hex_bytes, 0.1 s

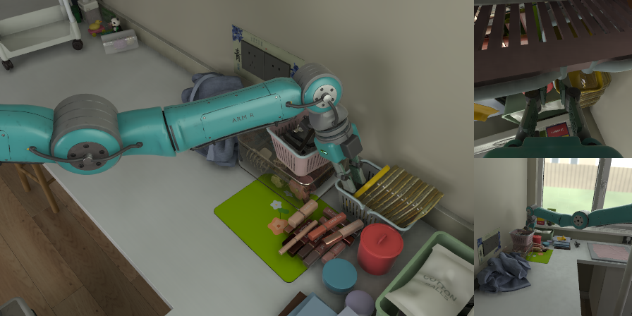R 212 685 584, 39 91 -15, 76 -22 61, 16. Camera 823, -3 72 69, 100 4 0

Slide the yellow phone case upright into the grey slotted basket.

8008008007E280B7F0D54
